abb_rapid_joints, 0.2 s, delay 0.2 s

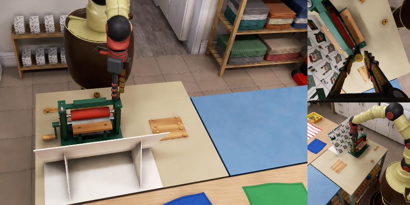R joints 26 12 29 88 0 51 -65, 549 -252 209, 0 0 -100, -63 78 0, 37. Torso joints 288. Base. Camera 1307 -782 1017, -53 51 -68, 62 78 11
MoveAbsJ [26.2,12.1,29.1,88.1,0.4,50.5,-65.4], vmax, fine, tool0;
g_MoveTo 37.0;
Set_torso [288.1];
Set_base [0.0,0.0,0.0];

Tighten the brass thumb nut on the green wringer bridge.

MoveAbsJ [26.1,12.1,29.1,88.1,0.2,50.5,-121.9], vmax, fine, tool0;
Set_base [-0.1,0.0,0.0];
